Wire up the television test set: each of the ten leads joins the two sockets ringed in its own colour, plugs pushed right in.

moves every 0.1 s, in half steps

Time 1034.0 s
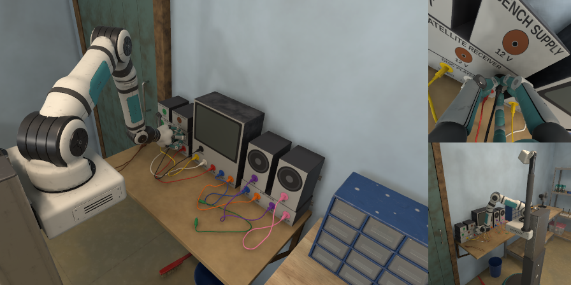C533 R471680539562542566560528425021t500489647i511497647m513517646r486519646l478493646e427556468

Rt500516490i479506484m487482488r512483489l521506488
Rt500516490i478506483m489484488r511484489l518506489
Rt500516489i476506481m491487489r511484488l514505491
R499500493t500518487i473506478m489485487r513481486l516506489
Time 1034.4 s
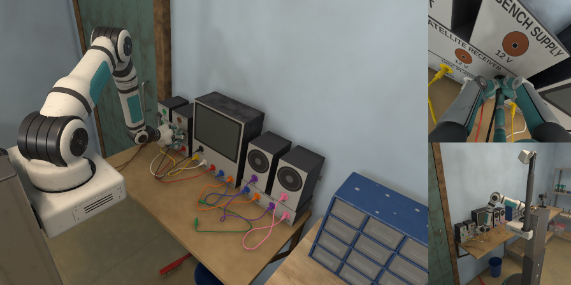C533 R471680539562542566560528425010t500492645i509499645m507510641r490515643l487495641e427556468

Rt500520485i471507475m488482484r515479483l519507487
Rt500521484i470507474m487481483r515478482l520507486
Rl519508486
hold
R503500497
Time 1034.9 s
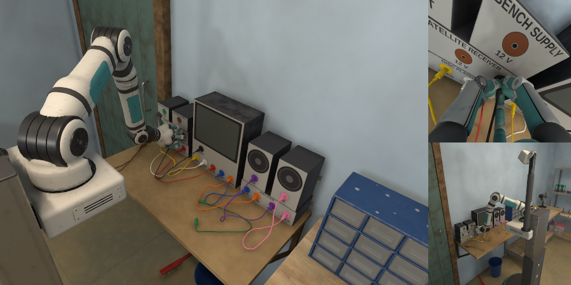C533 R471680539562541566560528425009t500492644i509499645m506510641r490515643l488495641e427556468

R507500502
R510502504i471506476m488481483
R514502509
R517502512
